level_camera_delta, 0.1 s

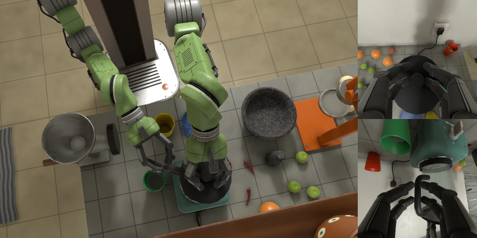R -43 881 117, 51 44 -74, 83 -1 56, 10, tips 18 -13 147, 18 13 146, -18 14 147, -18 -14 147. L 72 770 65, 9 81 -58, -99 0 -15, 23, tips 18 20 147, 18 -19 146, -18 -21 147, -18 21 147. Camera 2043, 0 96 27, 100 0 0

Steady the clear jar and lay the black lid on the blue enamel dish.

R500500500500500500501t500500500i500500500m500496498r500505498 L499496500500500500501t500500500i500500500m500504499r500495499
